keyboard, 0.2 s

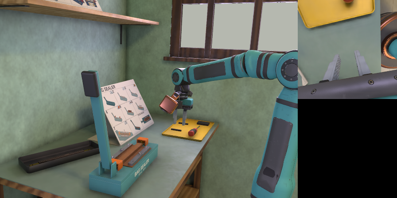R 162 391 1313, -1 100 0, 92 1 -39, 33. Camera 1305, 1 21 98, 100 -3 0

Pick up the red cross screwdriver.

> d30 f10 w40
